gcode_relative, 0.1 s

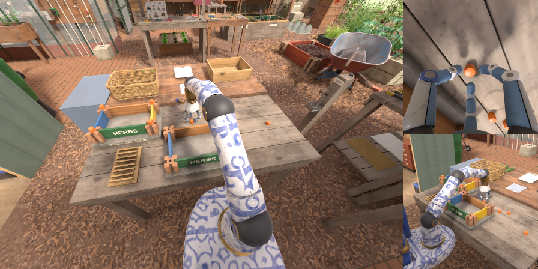R 657 167 38, 9 7 -99, 59 -80 0, 38, tips 0 -27 146, 24 14 146, -23 13 146. Base. Camera 17 146 642, 64 -5 -77, -7 -100 0

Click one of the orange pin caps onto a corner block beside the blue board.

G91 G1 X-0.4 Y-0.7 Z-6.0 A0.0 B0.0 C0.0 S37.8
